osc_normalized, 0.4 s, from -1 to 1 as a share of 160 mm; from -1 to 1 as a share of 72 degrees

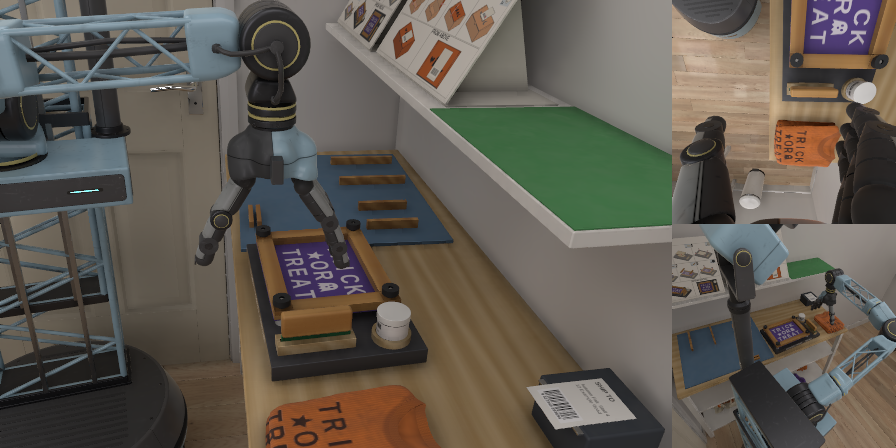R 635 403 224, 0 0 -100, 15 99 0, 152, tips 0 -92 176, 30 91 178, 0 90 178, -30 91 178. Base. Camera 1329 225 621, -83 32 -45, 34 94 4

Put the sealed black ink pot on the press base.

done
